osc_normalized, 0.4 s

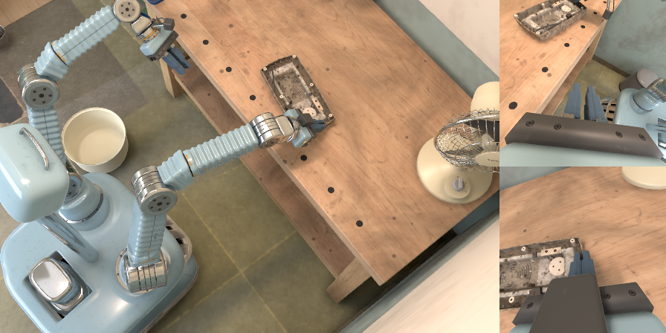R 673 -295 862, 75 -24 -62, -30 -95 0, 4. L 510 87 914, 16 -71 -68, -97 -23 1, 13. Camera 41 -618 2259, 27 25 -93, 71 -71 2

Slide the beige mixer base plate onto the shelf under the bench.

[-0.121, 0.312, -0.007, 0.004, 0.006, 0.439, 1.00, 0.264, -0.389, -0.062, 0.105, -0.005, -0.176, 0.73]
